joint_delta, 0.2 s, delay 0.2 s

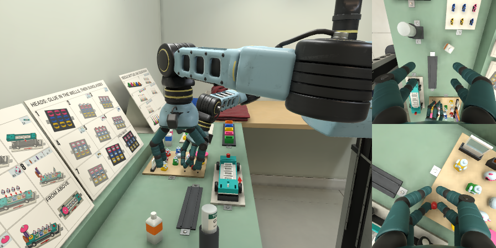R joints 56 34 -74 106 -130 77 -53, 483 -58 45, 29 18 -94, 51 -86 0, 7, tips 19 -12 131, 19 12 131, -19 14 132, -19 -14 132. L joints 101 61 -96 109 -84 92 49, 453 258 202, 0 0 -100, 100 2 0, 69, tips 19 43 131, 19 -43 131, -19 -43 131, -19 43 131. Torso joints 673. Base. Camera 345 814 450, 16 -95 -28, -99 -16 -1

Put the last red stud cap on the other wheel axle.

R543409500547503607601499i500500500m500496499r500503500 L500500500500500500500501i500500500m500500500r500500500 B500500500
